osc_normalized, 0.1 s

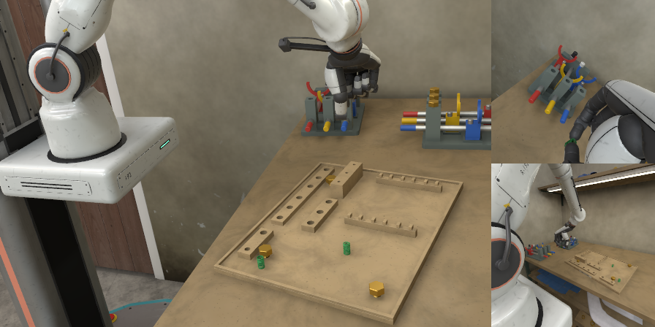R 568 267 101, -1 2 -100, -5 100 2, 0, tips 25 51 154, 26 79 156, 9 64 89, -14 61 80, -31 59 72. Base. Camera 798 -847 541, -36 83 -42, 93 34 -13

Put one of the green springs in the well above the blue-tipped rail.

[-0.019, 0.139, 0.019, 0.000, 0.000, 0.000, 1.00, 0.000, 0.000, 0.000, 0.000, 0.000, 0.000, 0.000, 0.000, 0.000, 0.000, 0.000, 0.000, 0.000, 0.000, 0.000, 0.000, 0.000, 0.000]
